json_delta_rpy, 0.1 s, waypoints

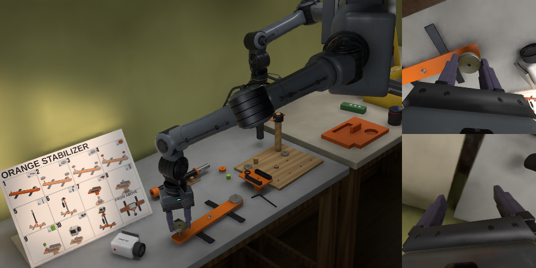R 395 -309 104, 0 0 -100, 0 100 0, 94. L 482 474 60, 0 0 -100, 86 51 0, 43. Base. Camera -32 1708 1049, 29 -84 -46, -95 -30 -6

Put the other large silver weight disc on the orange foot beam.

{"right": {"position": {"x": 0.1, "y": 0.4, "z": 0.7}}, "left": {"position": {"x": 0.0, "y": 0.0, "z": -6.0}, "rotation": {"roll": 0.1, "pitch": -0.6, "yaw": 0.1}, "grip": 0.35}, "base": {"forward": 0.0, "left": 0.1, "turn_left": 0.0}}
